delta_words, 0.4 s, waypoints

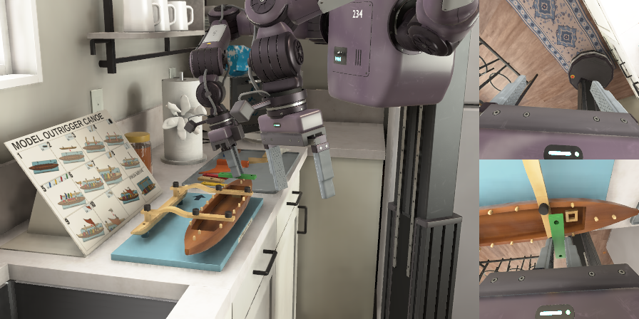R -7 367 1317, 31 95 -8, 27 0 96, 18. L 100 253 822, 21 98 -5, -52 16 84, 110. Base. Camera 487, 0 25 97, 100 0 0

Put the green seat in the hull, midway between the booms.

R left 27 up 2 near 86 ccw 2 close 18 L left 1 down 1 near 1 tipaway 0 B500500500
